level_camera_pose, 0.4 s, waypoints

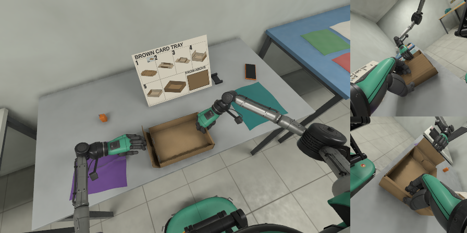R 123 750 367, 1 100 0, -91 1 -42, 4, tips 16 34 124, 24 53 125, 4 52 125, -12 51 122, -27 51 108. L -192 706 247, 50 85 15, -81 52 -26, 31, tips 16 -30 122, 20 -73 125, 4 -79 124, -12 -85 122, -27 -87 109. Base. Camera 1601, -3 86 51, 100 4 0
R531688342501600500409501458004t500500500i500500500m500500500r500500500l500500500 L452677312550585515419552474031t500500500i500500500m500500500r500500500l500500500 B500500500

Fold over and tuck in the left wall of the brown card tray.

R531688342501600500409501458000t499529488i496486494m501491495r500496498l500499500 L456675313551585516419553474055t499518502i500492501m500495502r500503500l500502500
